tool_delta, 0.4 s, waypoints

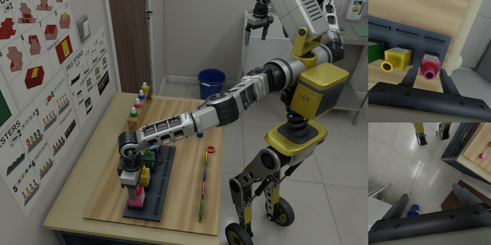R 373 604 1388, 0 100 0, -82 0 -57, 110. L -144 789 596, 0 100 0, -13 0 -99, 52. Base. Camera 899, 1 64 77, 100 -2 0

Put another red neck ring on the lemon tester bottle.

L500500492500500500504
